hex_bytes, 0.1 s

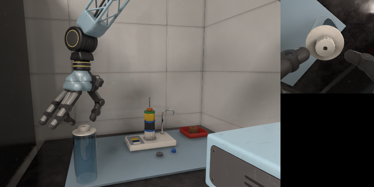R -207 179 641, -3 100 -3, -63 -4 -77, 60, tips 0 -42 167, 30 122 159, 0 41 169, -30 124 157. Camera 415, 0 13 99, 100 1 0

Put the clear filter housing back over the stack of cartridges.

8067F68688018017E3A8D8008337C08008008008007CD7C0800800800
